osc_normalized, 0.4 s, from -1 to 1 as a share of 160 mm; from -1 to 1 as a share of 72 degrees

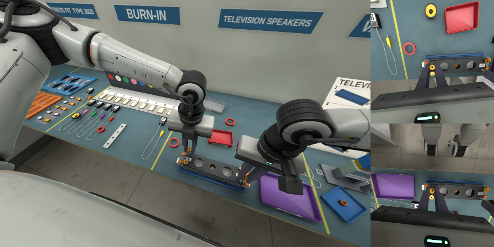R 339 -116 87, 0 0 -100, 11 99 0, 16. L 383 83 87, 0 0 -100, 8 -100 0, 17. Base. Camera 145 24 497, 64 21 -74, 31 -95 0

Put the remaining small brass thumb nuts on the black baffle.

[-0.007, -0.002, -0.109, 0.000, 0.000, 0.000, 0.80, 0.007, 0.008, -0.114, 0.000, 0.000, 0.000, 0.81, 0.000, 0.000, 0.000]
